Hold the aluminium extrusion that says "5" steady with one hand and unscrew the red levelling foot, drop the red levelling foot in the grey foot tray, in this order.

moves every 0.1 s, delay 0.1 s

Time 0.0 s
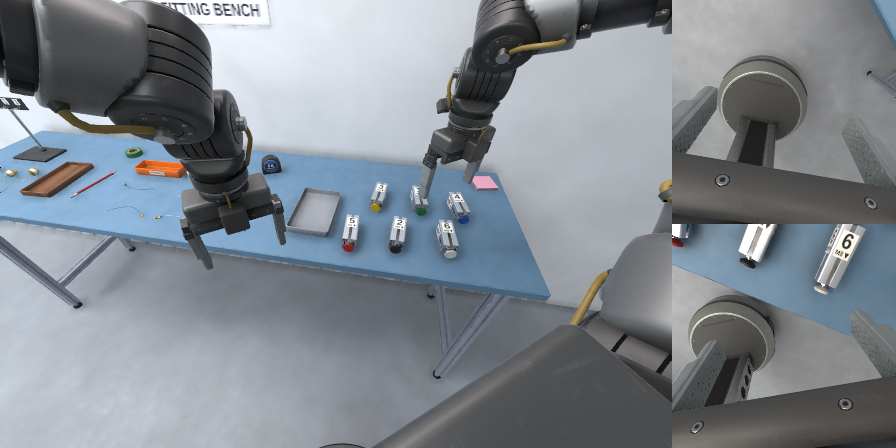C543 R564585371500600500590500544110e606497328 L468587327500600500590500544110e434490278

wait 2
R502499500
R505498500500501501500
R510498501501502502500
R514497501501503502500
R517497500501503503500
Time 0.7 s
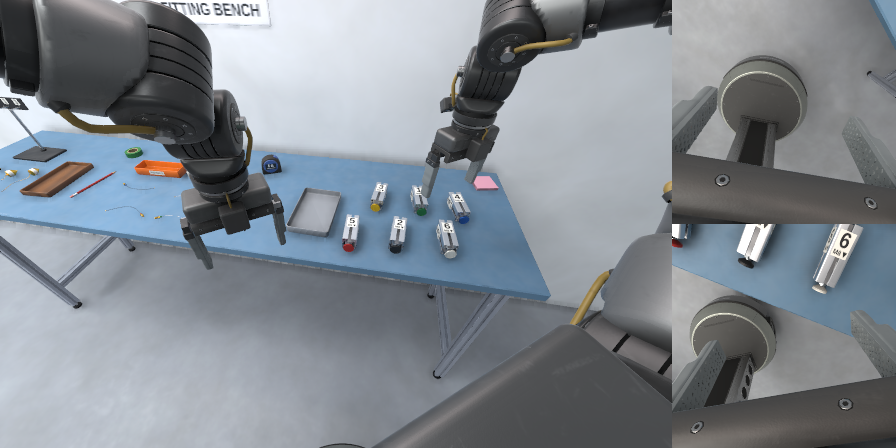C544 R567585371498600501590501543110e610498326 L469587327500600500590500544110e434490278

R520497500501504503500e519504488
R522498500501504504500e521505485
R524499499501504505500e524508484
R525501497500504506500e528513483
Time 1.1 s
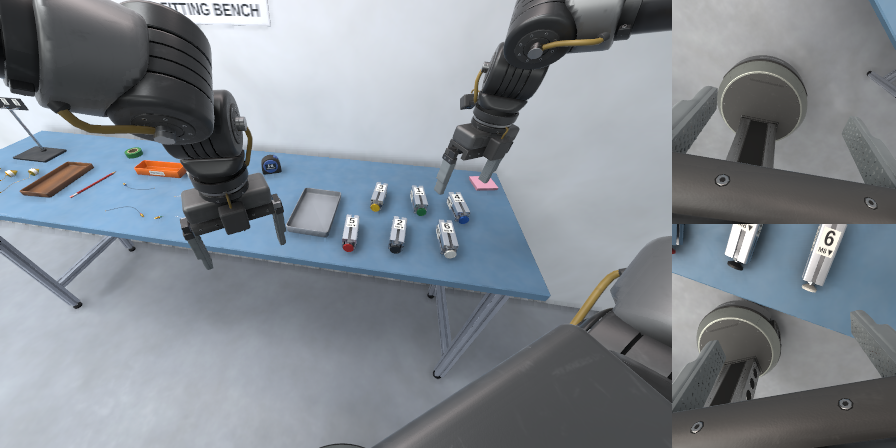C543 R575584372493600502592505538110e619500321 L468587327500600500590500544110e434490278

R526503496500504507500e530517483
R526506495500504508500e531521482
R524509493500504509500e531525482
R521513492499503510500e530529483
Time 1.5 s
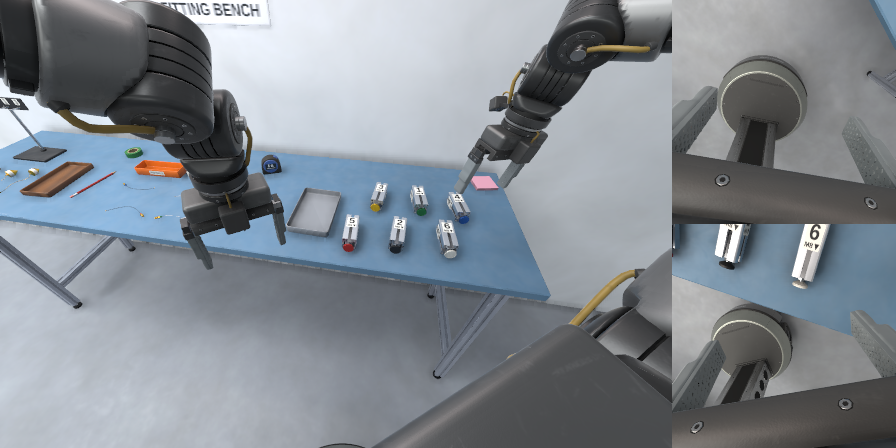C543 R585585370483599503593515533110e631509314 L468587327500600500590500544110e434490278

R516517492499502511500e528533485
R510521492498500512500
R504524492498499513500
R497526492498497514500
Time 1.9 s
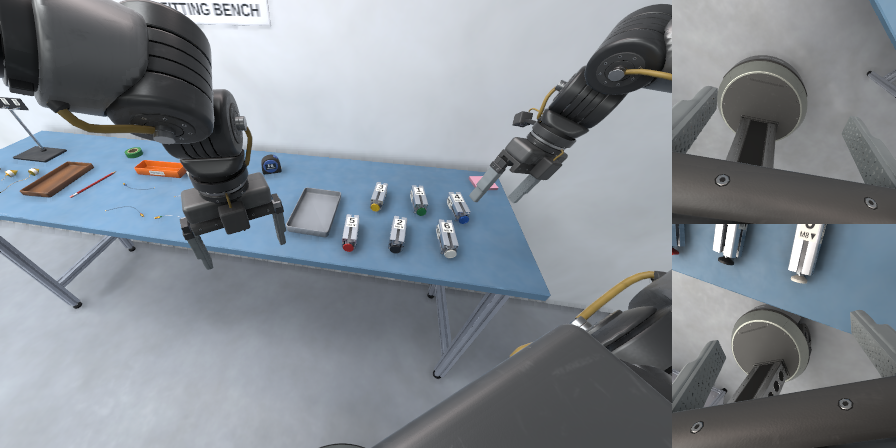C543 R590592367468595501590530531110e641523309 L468587327500600500590500544110e434489278

R488528493498495514500e516549499
R479528494499493514500e509550505
R471527495499491514500e504552510
R462525496499489514500e497552517
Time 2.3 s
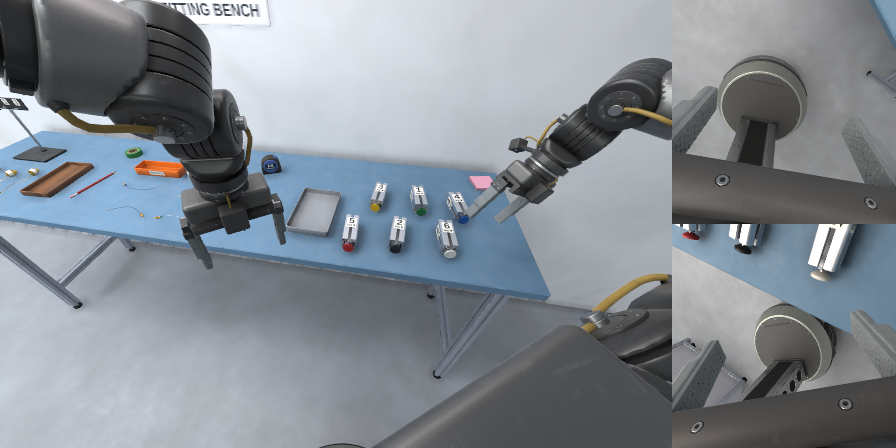C543 R585603364450586496580548536110e646543310 L468587327500600500590500544110e434490278

R455521497499486514500e491549522
R448518497500484514500e484544527
R442513497502482513500e478539532
R438508497503480511500e470534536
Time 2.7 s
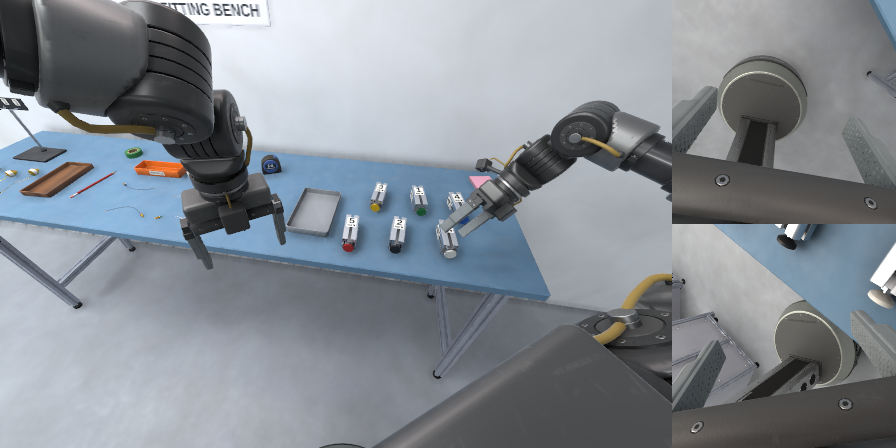C543 R567611363436575484561562550110e640561321 L468587327500600500590500544110e434490278

R437502497504479510500e466524537
R437498496506477509500e461516540
R438496494508476507500e457510541
R441494494511474505500e454501539
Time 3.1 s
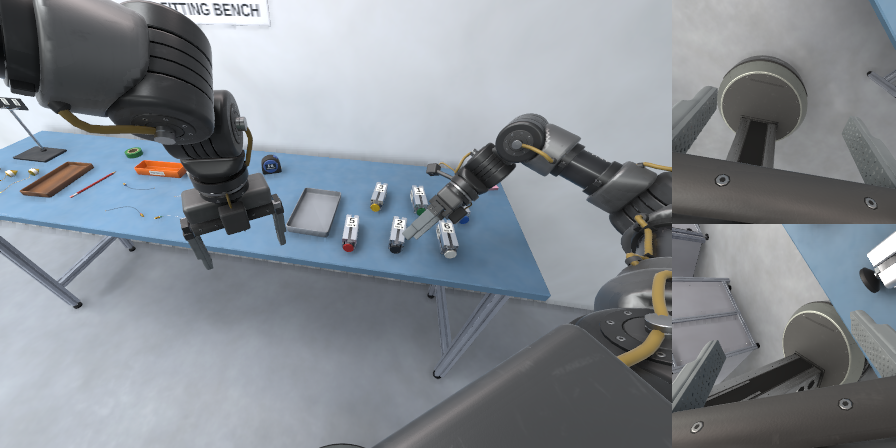C544 R546613362433568471538565566110e629567332 L468587327500600500590500544110e434490278

R445495496514472504500e451491539
R450498499518469504500e449484536
R456503502522467504500e450479532
R465507506525465504500e454473525
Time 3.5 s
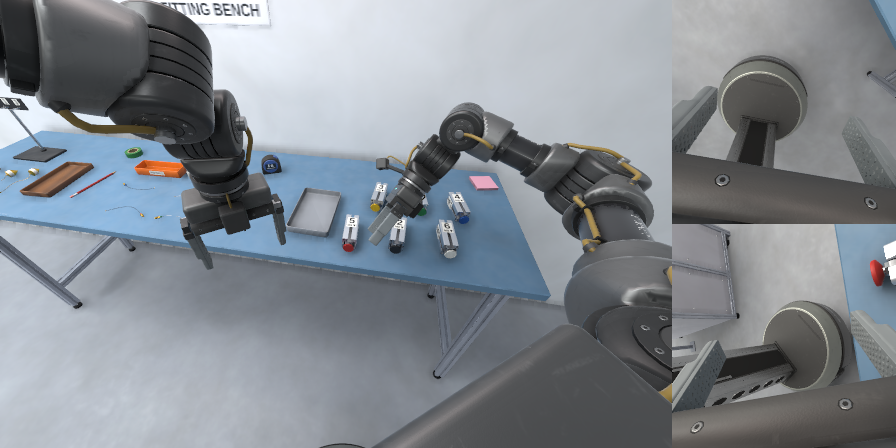C544 R521611360444572459499550587110e605563350 L469587327500600500590500544110e434489278

R474508510526465503500e458468521
R481508515526466501500e460466517
R487507518525467499500e462467513
R492504521524468498500e465469509
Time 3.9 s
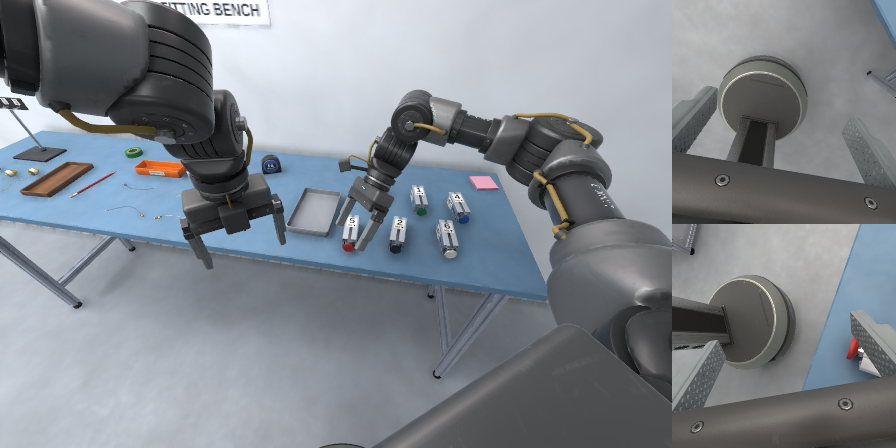C543 R511615364461584463455518588110e589551357 L468587327500600500590500544110e434490278

R496501523523470497500e469467505
R500498525521472496500e473465502
R503495526520473495500e474466500
R506492527518475494500e477468498
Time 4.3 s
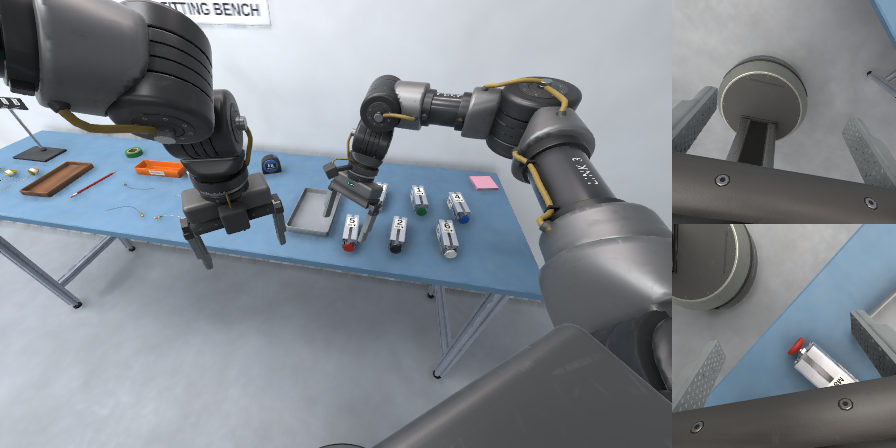C544 R510615374477594477423497564110e577538358 L468587327500600500590500544110e434489278

R507490526516477493500e478472497
R508488526514480493500e480474496
R508487524513482493500e483476495
R509486522511485493500e485479495
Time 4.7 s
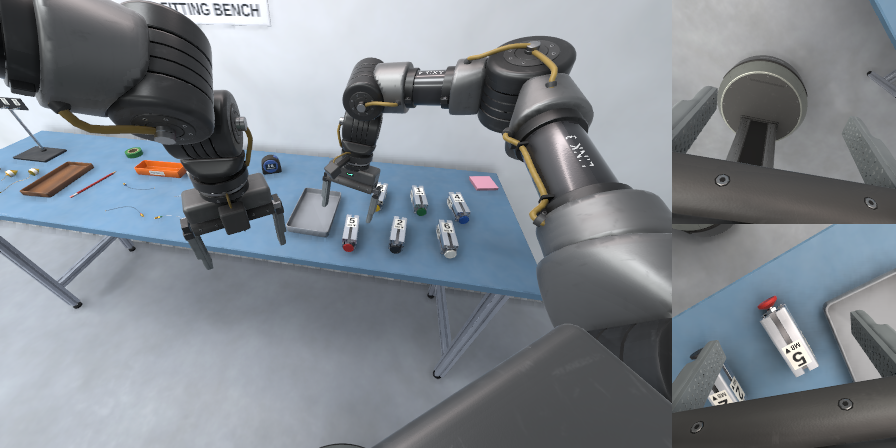C544 R513611384490599492407494537110e569527357 L468587327500600500590500544110e434490278

R508487519510487494500e488481495
R507488516508489495500e490483495
R506490512506491495500
R504492509504494496500
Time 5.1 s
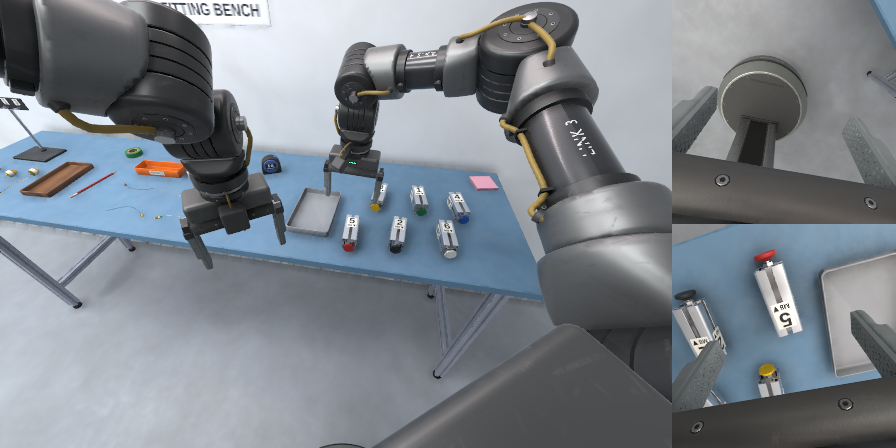C543 R516606392498600503402498519110e565520355 L468587327500600500590500544110e434490278

R503495506503497498500
hold
hold
hold
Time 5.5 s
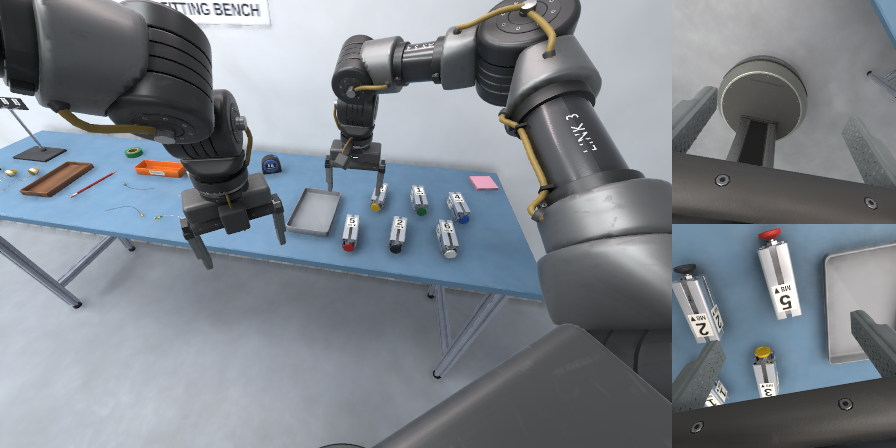C543 R517604394501600507401500515110e565519354 L468587327500600500590500544110e434490278

hold
R499514500500500500460
R499530500500499500460
R500546500500499500460
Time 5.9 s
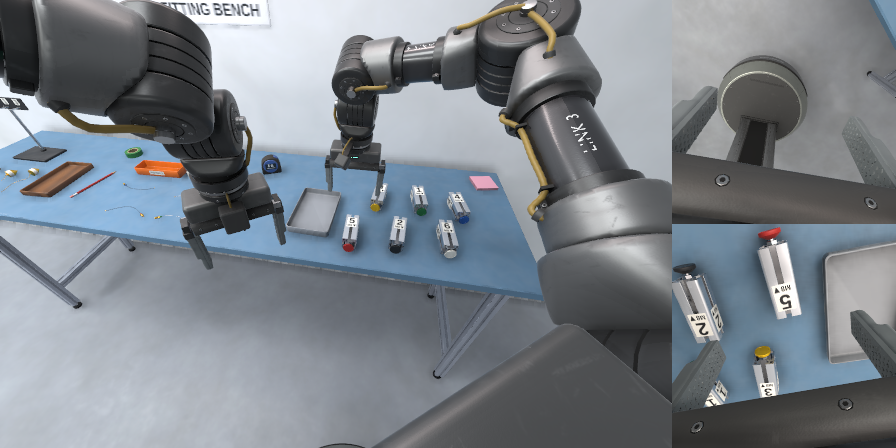C543 R517607394501600507401500515099e565523356 L468587327500600500590500544110e434490278

R500550500500500500468
R501546500
R500533500
R500517500
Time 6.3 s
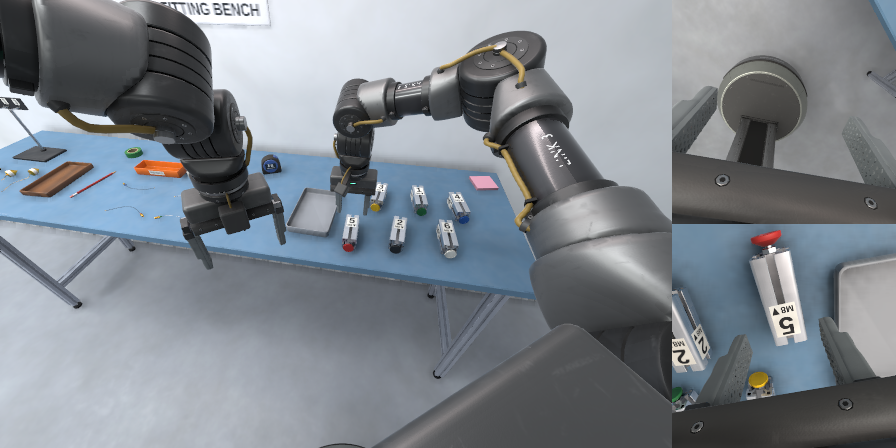C544 R517625394501600506401500515060e564533358 L468587327500600500590500544110e434489277

R500506499
hold
hold
hold
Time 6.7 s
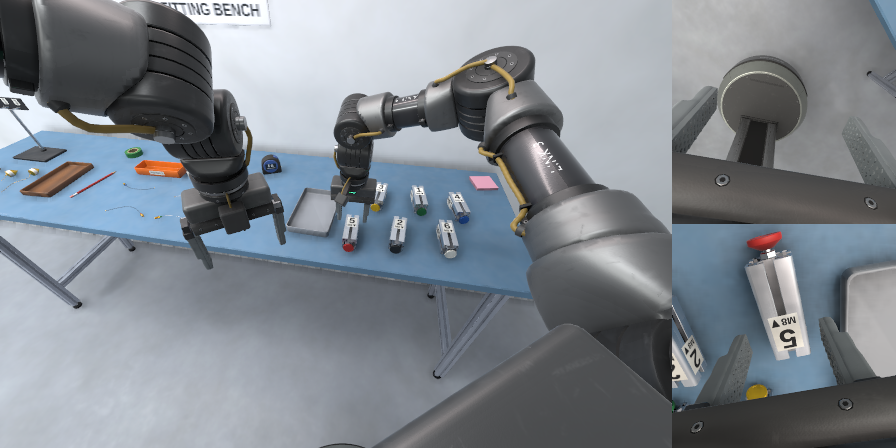C543 R517628394501600507401500515060e564534359 L468587327500600500590500544110e434489278

R500509502
R500518503
R500526503e492515503
R500527501e495513502
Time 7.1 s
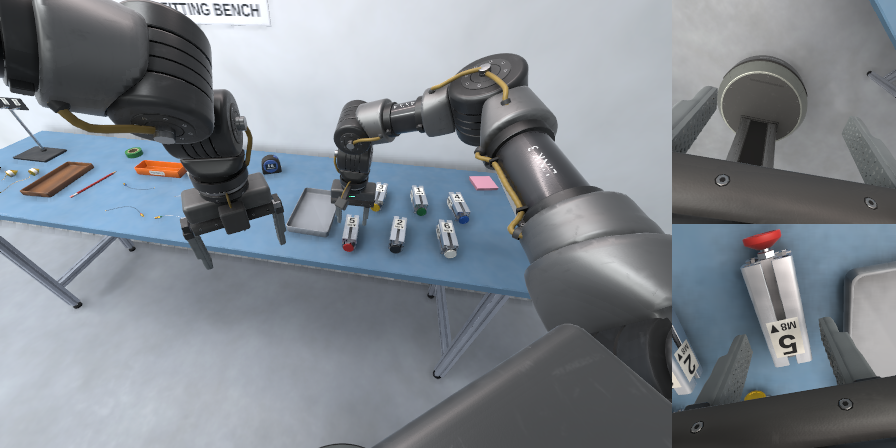C543 R517634395501600507401500515060e562538360 L468587327500600500590500544110e434489278

R500525500
R500521499
R500512500
hold
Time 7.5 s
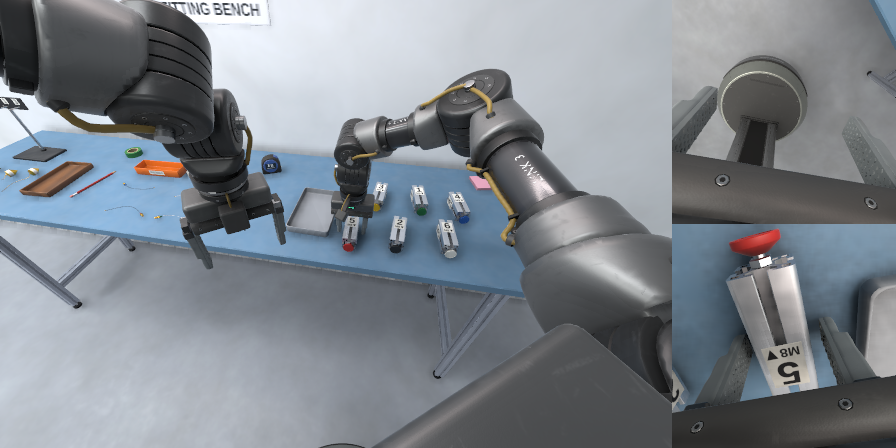C543 R517642395501600506401500515060e561543360 L468587327500600500590500544110e434489278

hold
hold
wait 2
R500500500500500500460
R500500500500500500460
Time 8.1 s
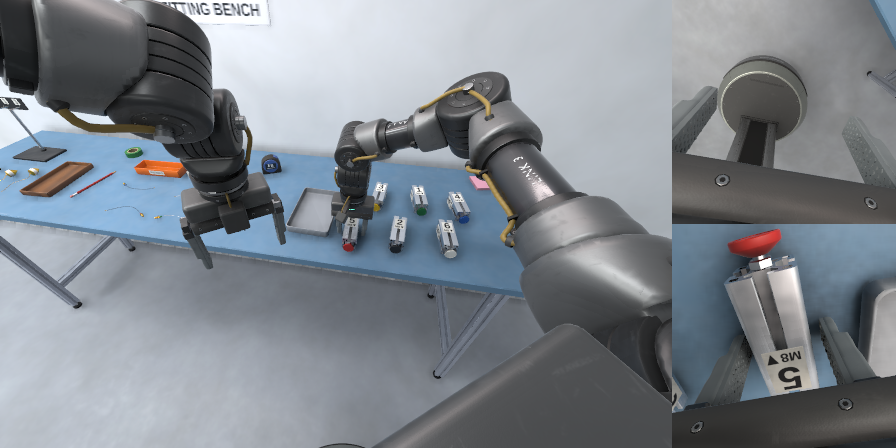C543 R517643395501600507401500515060e561543360 L468587327500600500590500544110e434489278

R500500500500500500460
R500500500500500500460
hold
hold
R500492500 L499499505501498498495
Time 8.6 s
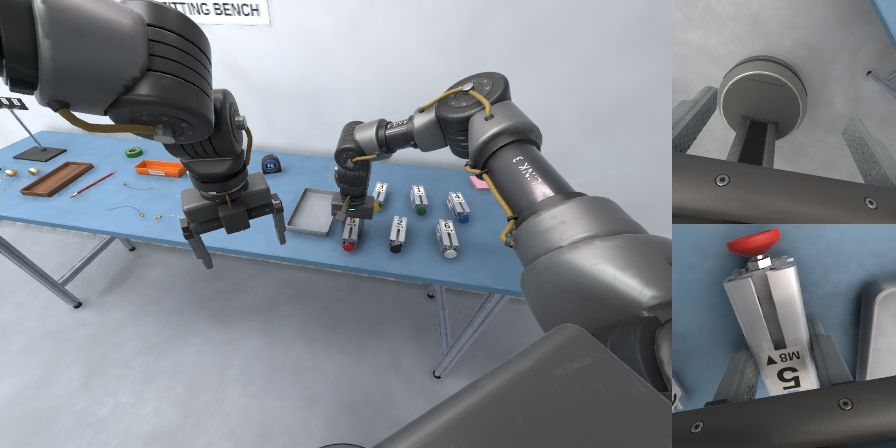C543 R517643395501600507401500515040e561543360 L468587327500600500590500544110e434489278

R499479500 L499499516503494494500
R499465499499503501500 L498498528506490489485
R498458498496508503500 L497498538507486484500
R498458498493515507500 L495496546508484481490
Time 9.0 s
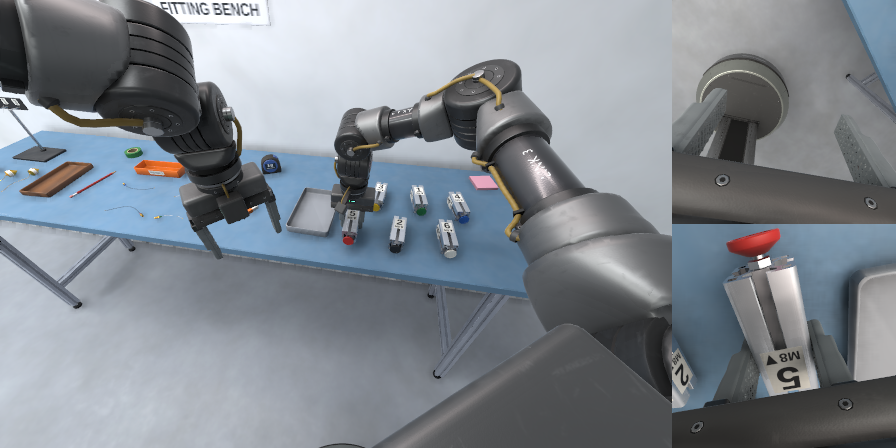C543 R517632395499600505402498519040e563536359 L468586337513599507583486554095e426494280

R496462499490521510500 L496496551507482479500
R494468499489525511500 L496495552507482478490
R490471501488526511500 L497495553506482476500
R484474502488526511500 L496494553505483475490
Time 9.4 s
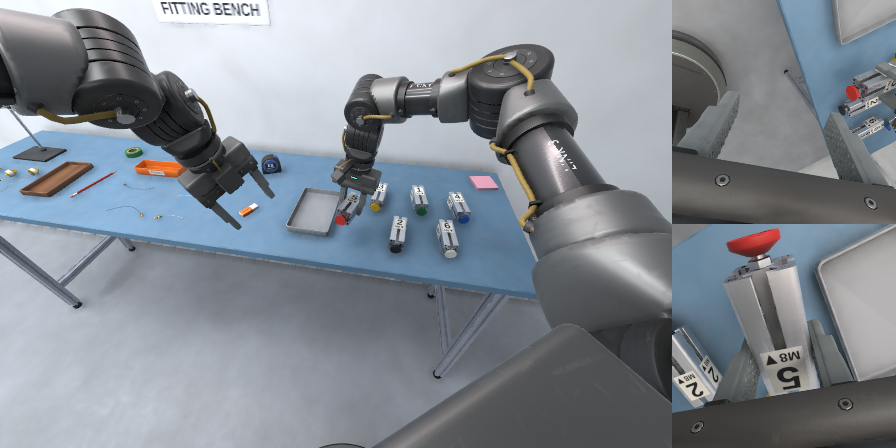C544 R514618394485599494413490549040e569533358 L466584357537590521560459569075e412506284

R477477505489526511500 L497494553503483474500
R472480507489526512500 L502497550502484473489
R471482508489526512500 L512503546502485472500
R474484508490523510500 L522509538501486473492
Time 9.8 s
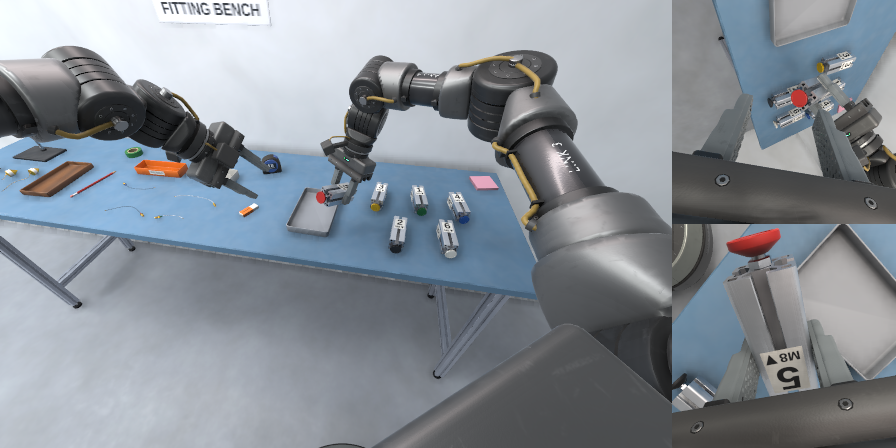C544 R505610397467593488438488578040e569536359 L467584377560572534525442577053e406525290

R479487507492518508500 L528513528500488475500
R486491504495511506500 L528512519500491479497
L523510513500494484500
R499498500500502501500 L516505508500496490500
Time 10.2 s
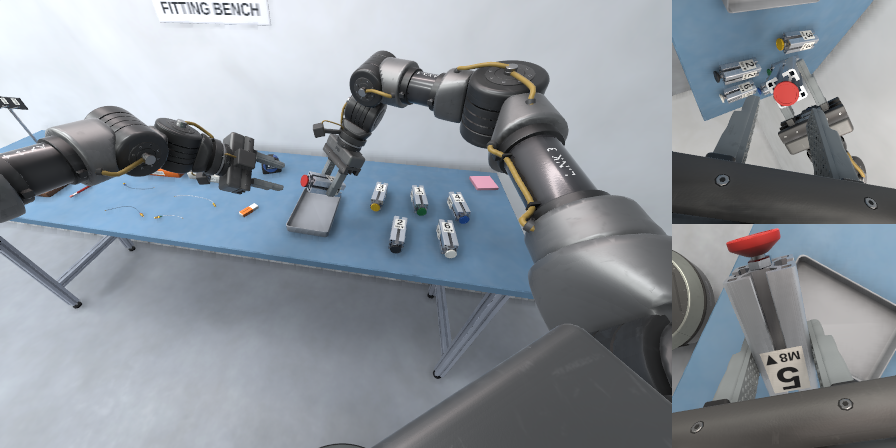C544 R498607399457589487454491588040e569538359 L476588386573553543498439579042e406542294

L509502503500498495500
hold
hold
hold
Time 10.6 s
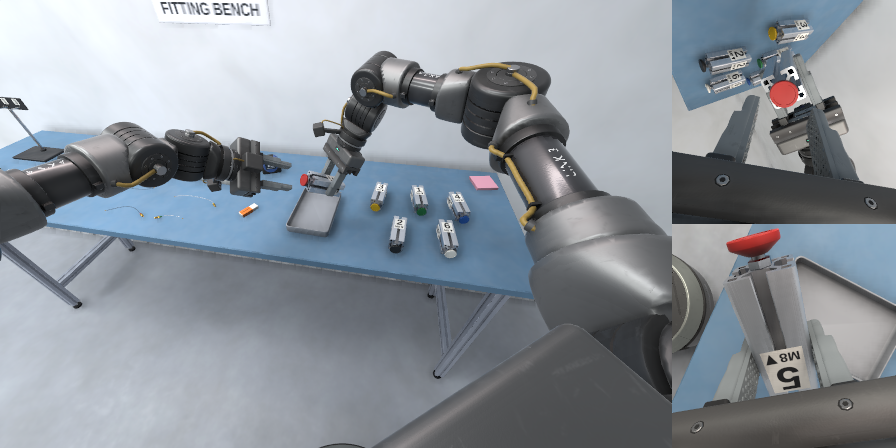C544 R498607399457589488455490589040e569538359 L478589387575550544494440579042e406545294

L508505504
L515510508
L519512510
L517510510
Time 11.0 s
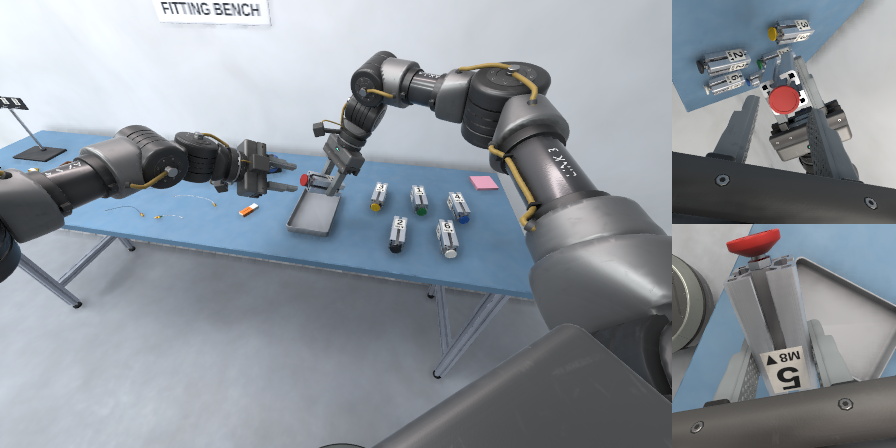C544 R498607399457589488455490589040e569538359 L483592389575550544494440580042e411547297

L514508508500500500500
L511508506500500500481
L506505503
L503502501
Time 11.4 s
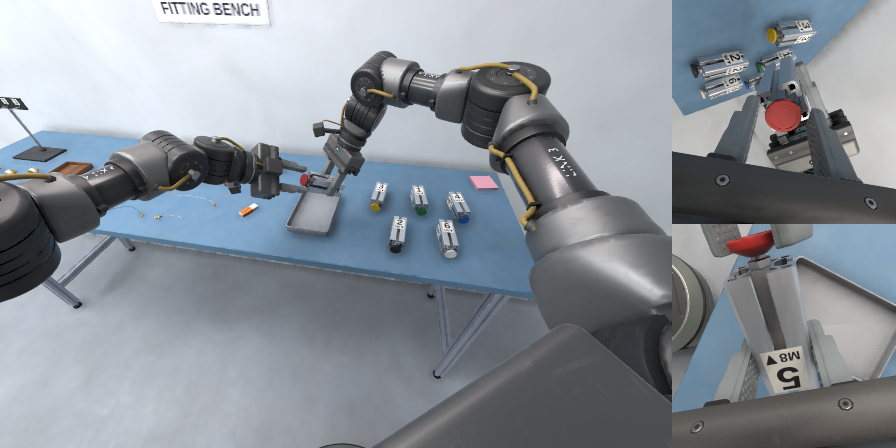C544 R498607399457589488455490589040e569538359 L487595392575550543494440580029e417550299

hold
L500499500498499499500
L500499500488492493493
L500499500475483485504
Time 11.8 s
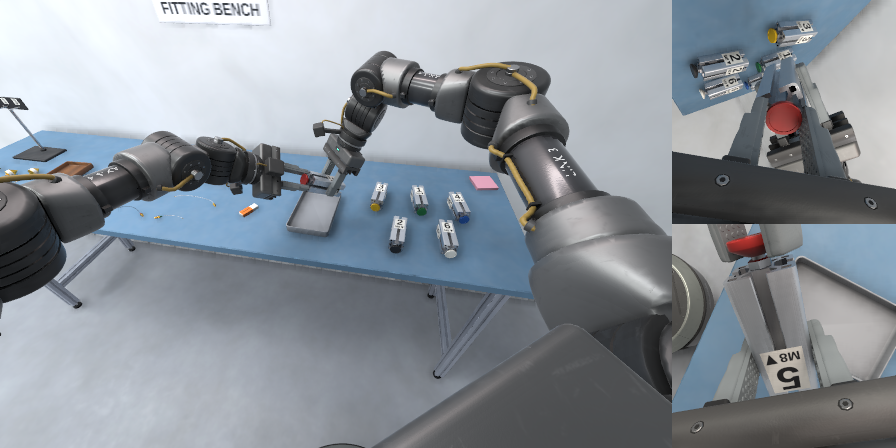C544 R498607399457589487455491589040e568538359 L488595392575550543490444582029e418550299

L500500500462474478500
L500500500455469474500
L500500500451467472500
L500500500450466471500
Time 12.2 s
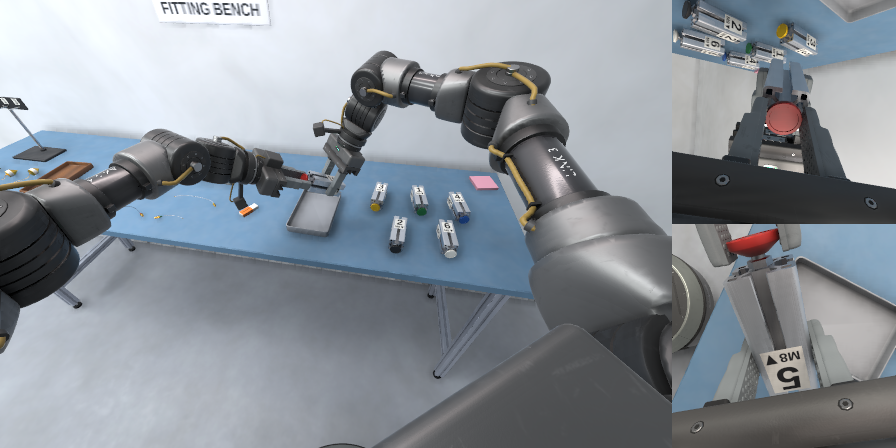C544 R498607399457589488455490589040e569538359 L488595392575550543448505585029e418555299

L500500500450466471500
L500500500450466471500
L500500500450467472500
L500500500450467472500
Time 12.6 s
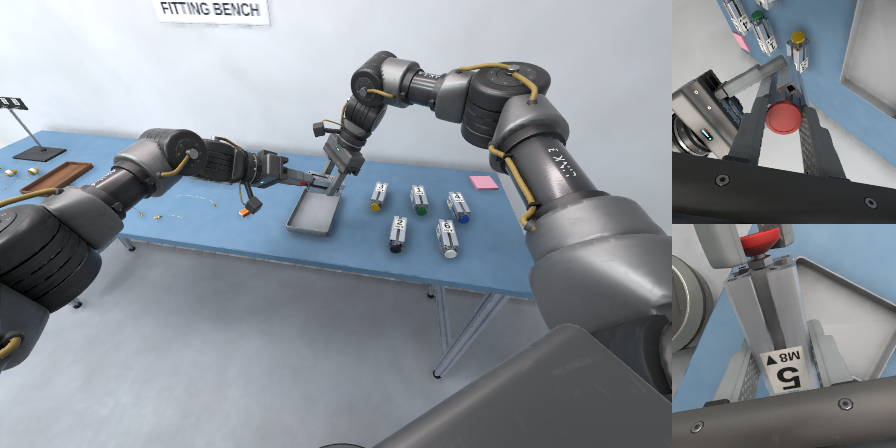C544 R498607399457589488455491589040e569538359 L488595392575550543436571529029e421560300

L500500500450467472500
L500500500450466472500
L499500500451467472500
L499500500451467472500
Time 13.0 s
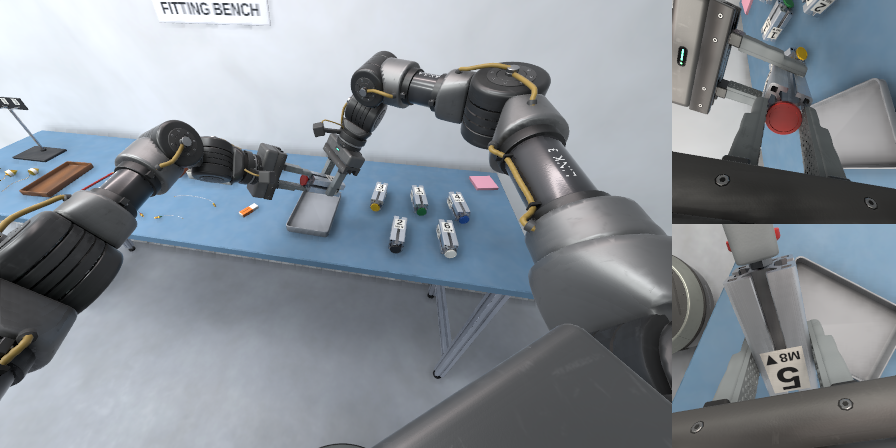C544 R498607399457589488455491589040e569538359 L488595392575550543472583452029e425563301

L499500500450466471500
L499500500450466472500
L499500500450467472500
L499499500451468472500
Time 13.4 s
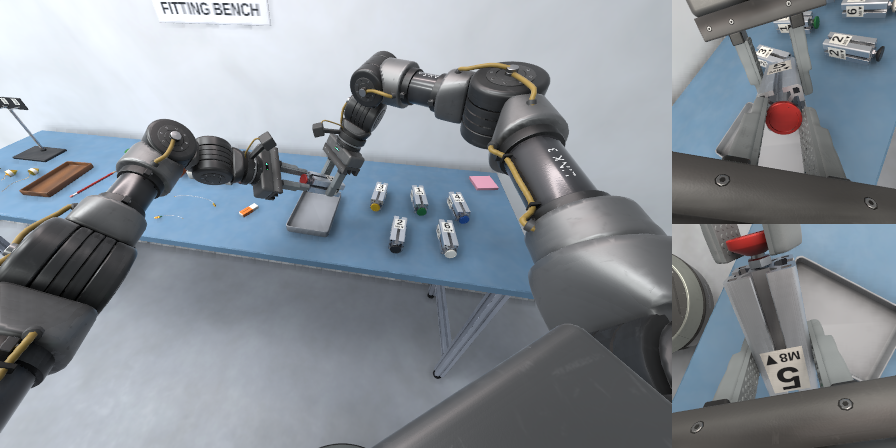C544 R498607399457589488455491589040e569538359 L487595392575550544530533410029e429564301

L499500499450467472500
L499499499450467471500
L498500499451467471500
L498499499451468472500
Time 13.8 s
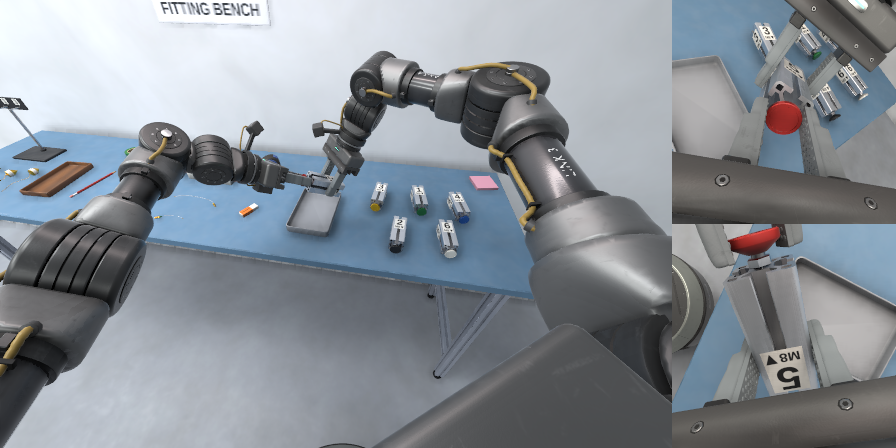C544 R498607399457589488455491589040e568538359 L487595392575550544565457437029e432565302

L499499499457472475500
L499499499464476480500
L500499499479486488500
L499499499491494495500
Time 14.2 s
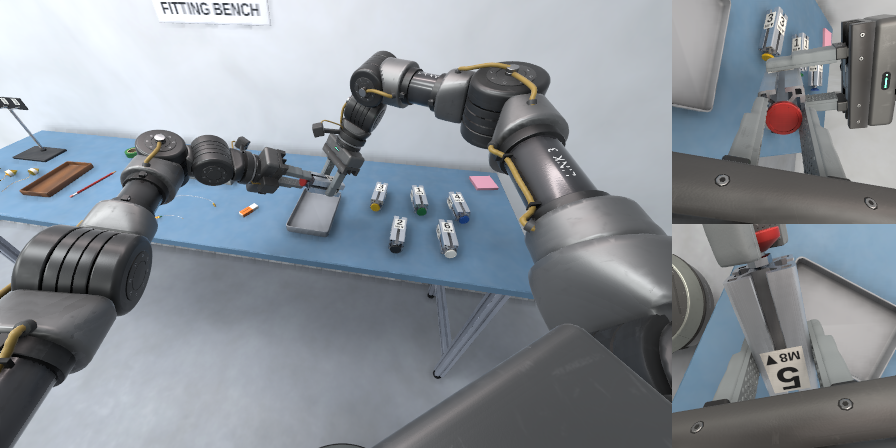C544 R498607399457589487454490589040e568538359 L487595392575550544560421489029e433566302

hold
hold
hold
L499499499513509507511
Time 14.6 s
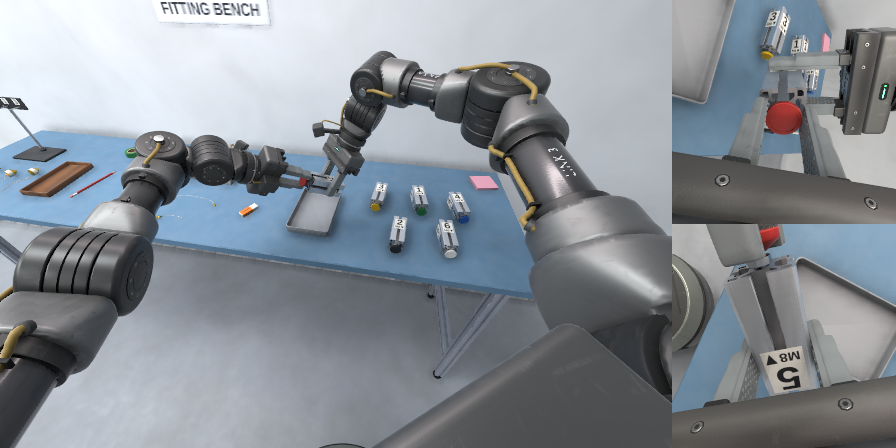C544 R498607399457589487454490588040e569538359 L487595392575550544559420491029e433566302

L500500499527518515500
L500500500540526523500
L501500500546531526500
L501499500549532528500
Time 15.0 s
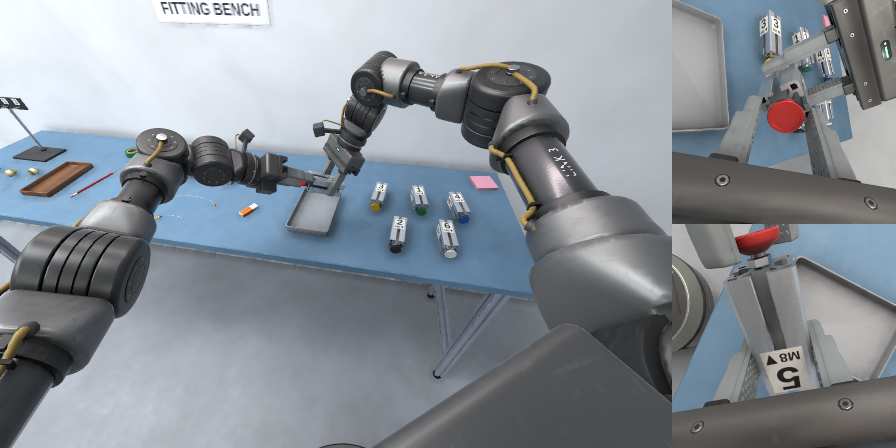C544 R498607399457589488455490589040e569538359 L487595392575550543566453441040e432565302

L500499500550533528500
L500500499549533528500
L500499500550533529500
L501500500549532529500
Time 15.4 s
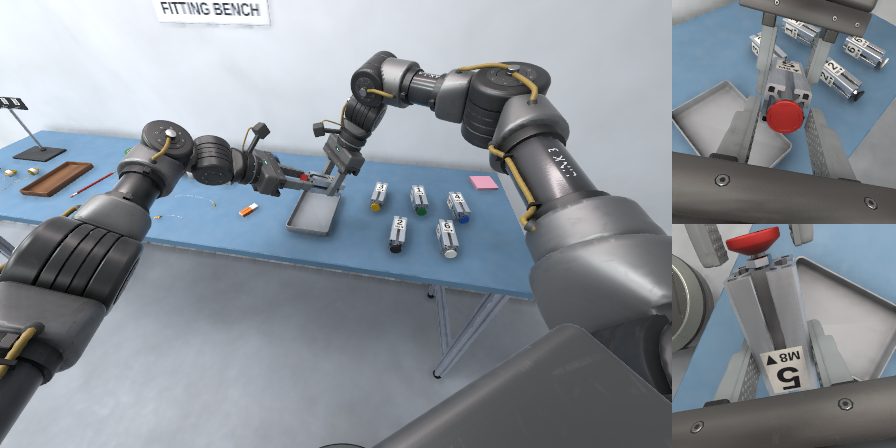C544 R498607399457589488455490589040e569538359 L487595392575550543534528410040e430564301

L500500500550533528500
L500499500550533528500
L499499500549533528500
L500499499550533528500
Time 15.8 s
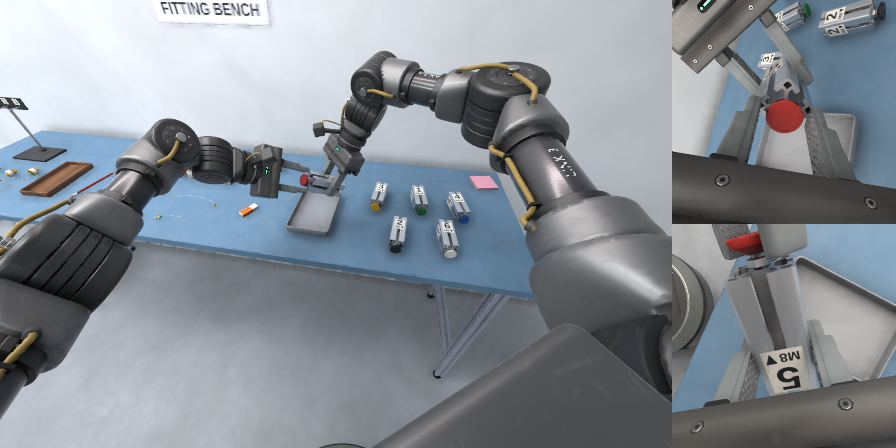C544 R498607399457589488455490589040e569538359 L487595392575550543476581447040e426563301

L500499500550533528500
L500500499550532528500
L500499500550532529500
L499500499549533528500
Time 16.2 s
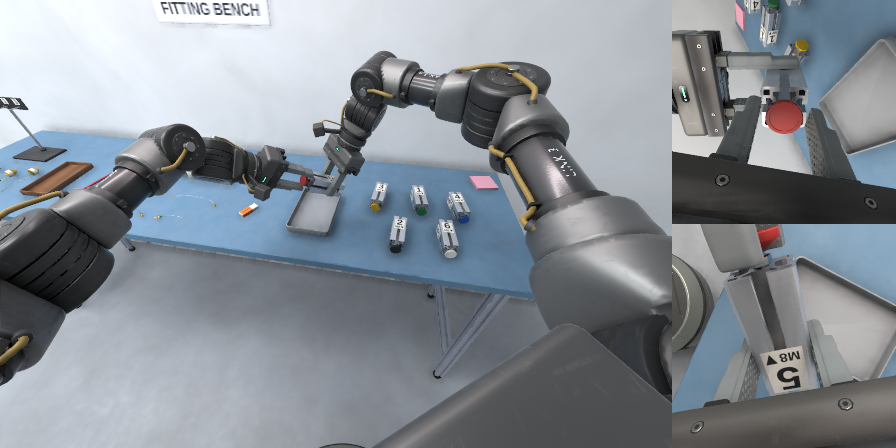C544 R498607399457589488455490589040e569538359 L487595392575550544437574524040e421560300

L500499500550533528500
L500500500549533528500
L500500499549532528500
L499499500550533528500
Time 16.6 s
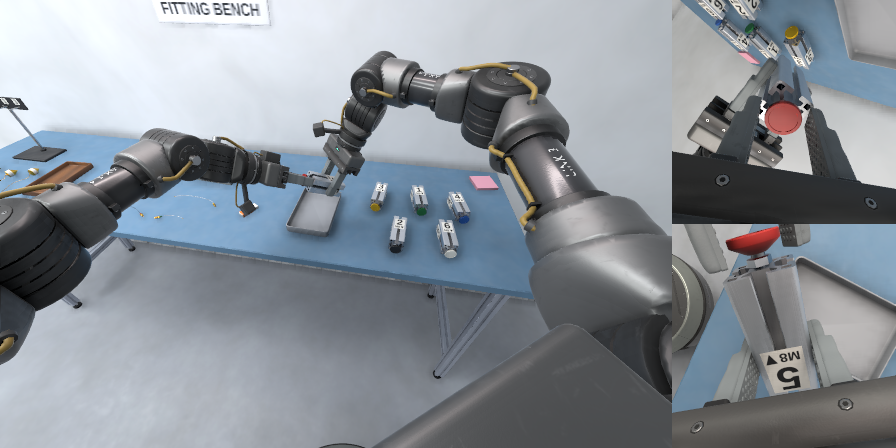C544 R498607399457589488455490589040e569538359 L488595392575550543445510583040e418555299

L500499499548532527500
L500499500543528524500
L500500499534522519483
L500500499509506505500
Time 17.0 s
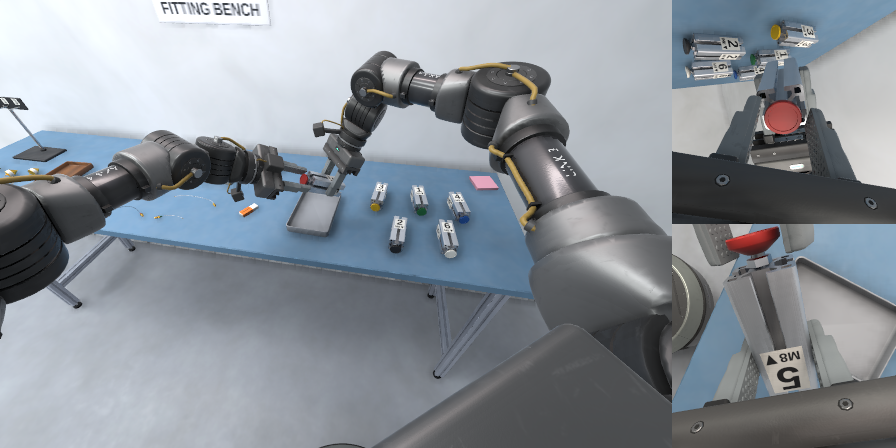C544 R498607399457589488455490589040e569538359 L487595392575550544486447584037e417550299

L500499500484489491500
L500499500464476479500
L500499500455470474500
L500500500451467472493
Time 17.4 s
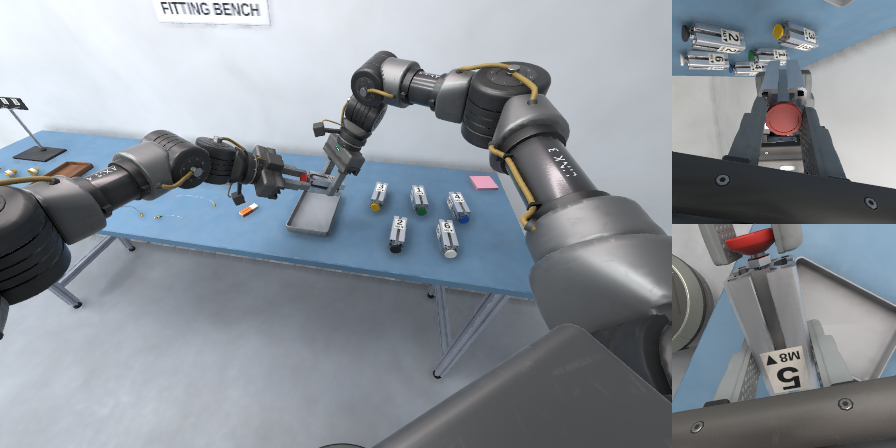C544 R498606399457589488455490589040e569538359 L488595392575550543458486589029e417553299

L499499500450467472504
L499500500451467471500e507518502
L499499500451467472500
L500500500451467472500
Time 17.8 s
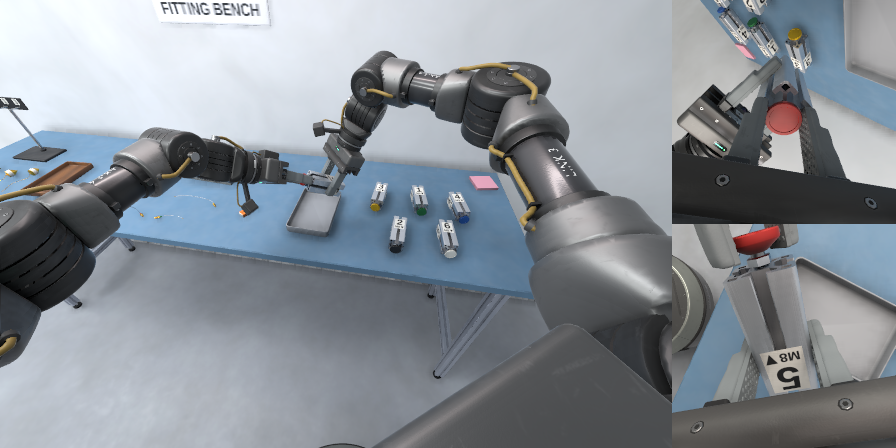C544 R498607399457589488455491589040e569538359 L487595392575550543434558548029e420559300

L500499500450467472500
L500500500451467472500
L499499500451467472500
L499500500451467472500
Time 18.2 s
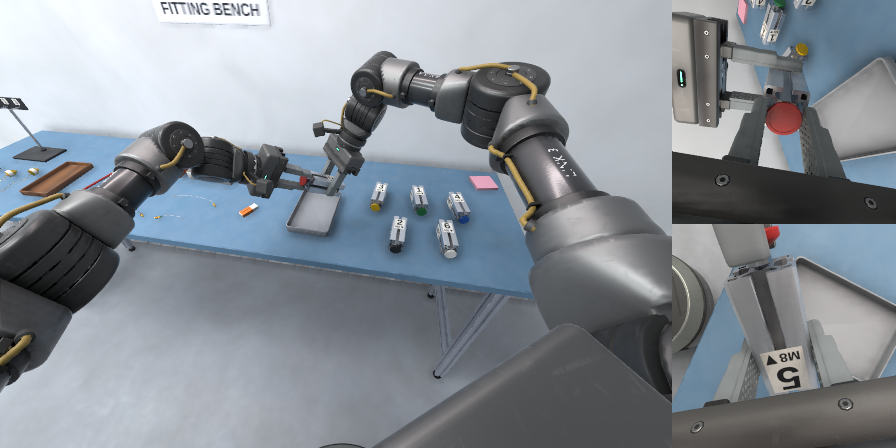C544 R498607399457589488455491589040e569538359 L487595392575550543460587469029e424562301

L499499500451467472500
L499499500451467472500
L499499499451467472500
L498499499451467472500
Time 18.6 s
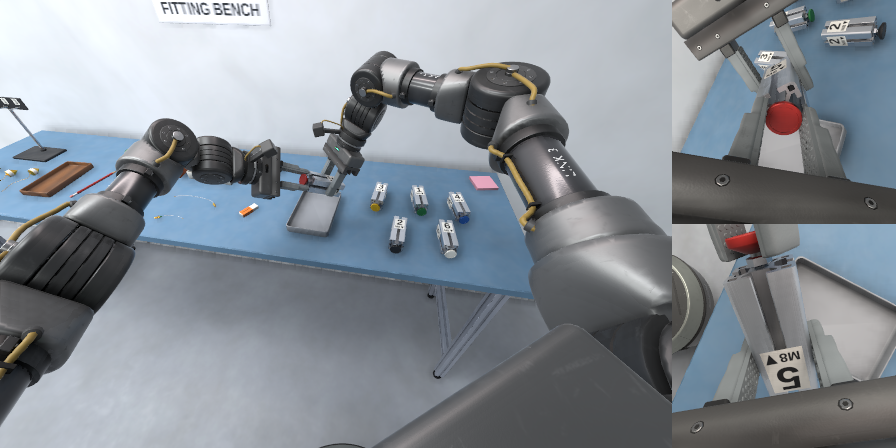C544 R498607399457589488455491589040e568538359 L487595392575550544517550415029e428565301

L498499499450467472500
L498499499451468472500
L499499499451468472500
L499499499451467472500
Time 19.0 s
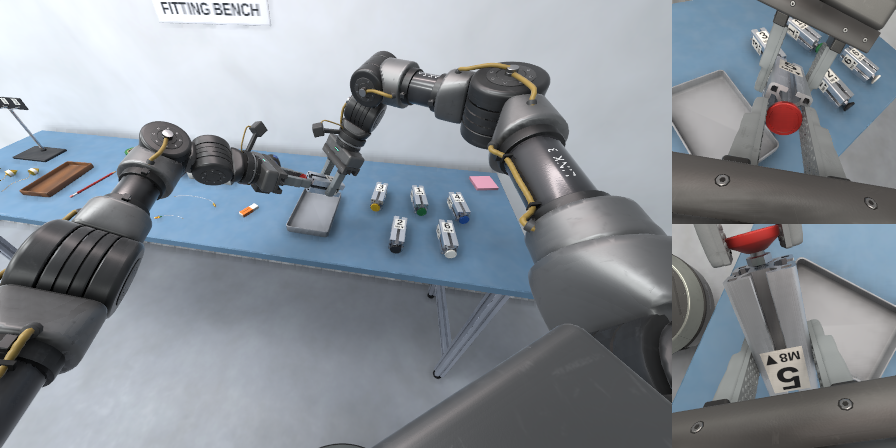C544 R498607399457589487455491589040e568538359 L487595392575550544560476424029e431565302

L498499499451468472500
L498499499457471475500
L498499499464476479500
L499499499479486488500
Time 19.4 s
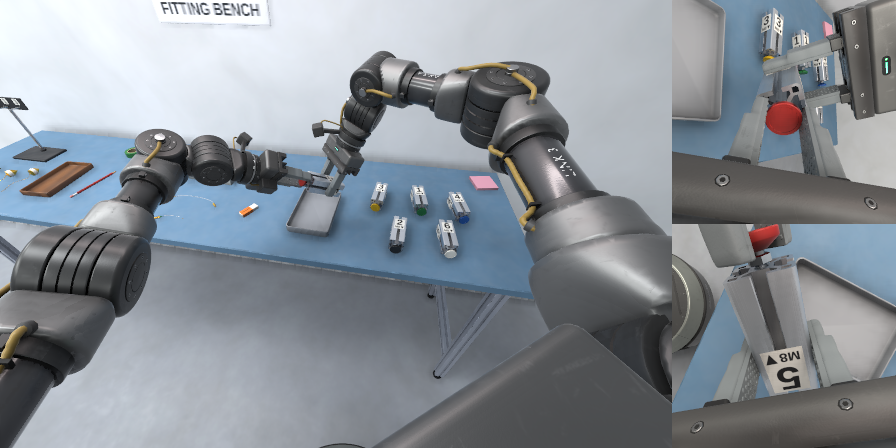C544 R498607399457589487454491588040e568538359 L487595392575550544562424481029e433567302

L499499499491495495500
hold
hold
hold
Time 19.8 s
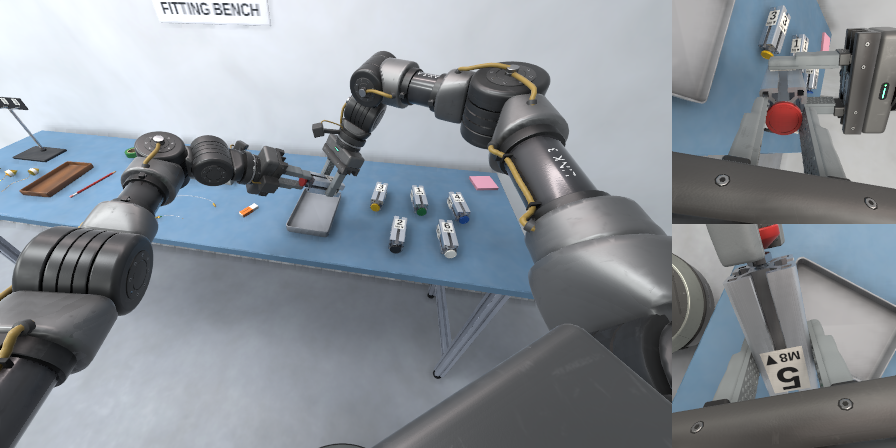C544 R498607399457589487454491589040e568538359 L487595392575550543559420491029e433566302

L499499499514509508511
L499499500527518515500
L500499500540526522500
L500499500546530526500
